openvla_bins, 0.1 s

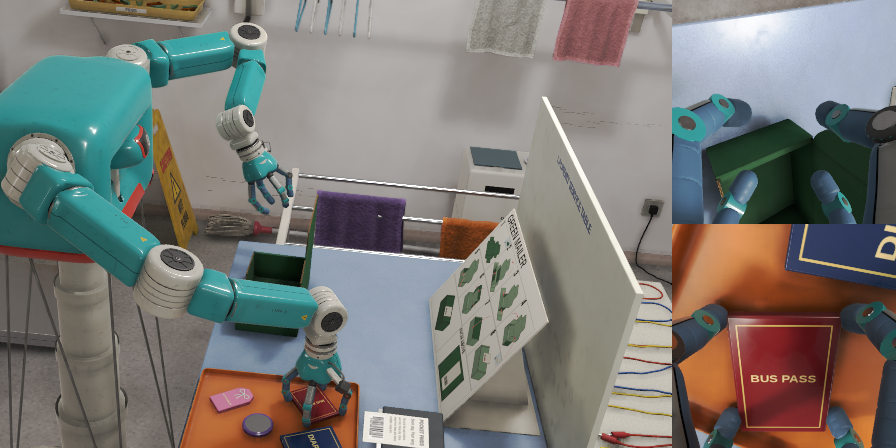R -40 341 1575, -9 87 48, -96 -20 18, 91, tips 0 -53 123, 53 0 123, 0 52 123, -53 0 123. L -138 -54 1955, 42 82 38, 75 -55 36, 58, tips 0 36 123, 36 0 123, 0 -36 123, -36 0 123. Base. Camera 1087, 9 -87 -49

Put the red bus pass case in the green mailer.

128 128 128 128 128 128 150 128 128 128 128 128 128 128 128 128 128 128 128 128 128 128 128 128 128 117 128 128 128 128 128 128 128 128 128 128 128 128 128 128 128
